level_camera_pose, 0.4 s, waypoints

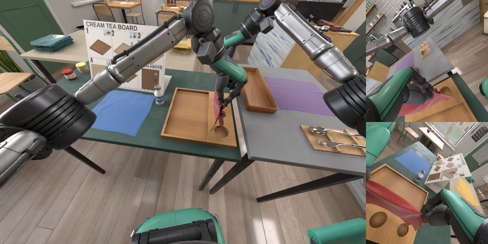R 158 249 488, 4 100 -1, -97 4 23, 0, tips 17 39 126, 24 51 126, 8 50 127, -10 43 56, -22 42 51. L 139 249 294, 4 100 -1, -100 4 6, 0, tips 15 -38 126, 25 -49 125, 8 -48 126, -10 -43 56, -22 -42 51. Base. Camera 421, 2 77 64, 100 -3 0
R540562372504600499403504523000t500500500i500500500m500500500r500500500l500500500 L535562323504600499400504506000t500500500i500500500m500500500r500500500l500500500 B500500500

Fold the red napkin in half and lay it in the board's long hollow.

R544561371504600499403504522000t500522491i497490496m496488493l501499500 L539561323505600499400505506000t502478492i497509496m498510494l501501501
